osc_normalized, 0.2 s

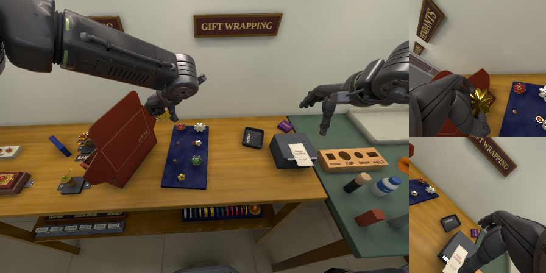R 435 -313 257, 0 0 -100, 100 0 0, 81, tips 13 -10 103, 18 89 104, 3 90 105, -11 90 102, -24 88 86. L 543 72 192, 1 0 -100, -66 -75 0, 26, tips 13 -14 90, 13 -68 91, 5 -37 58, -8 -34 51, -18 -33 47. Base. Camera 131 -9 565, 65 -6 -76, -9 -100 0

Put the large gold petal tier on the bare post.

[0.000, 0.000, 0.000, 0.000, 0.000, 0.000, -1.00, 0.000, 0.000, 0.000, 0.000, 0.000, 0.000, 0.000, 0.000, 0.000, 0.000, 0.000, 0.000, 0.000, 0.000, 0.000, -0.075, 0.097, 0.273, 0.000, 0.009, -0.071, 0.43, 0.000, 0.000, 0.000, 0.000, 0.000, 0.000, 0.000, 0.000, 0.000, 0.000, 0.000, 0.000, 0.000, 0.000, 0.000, 0.000, 0.000, 0.000]
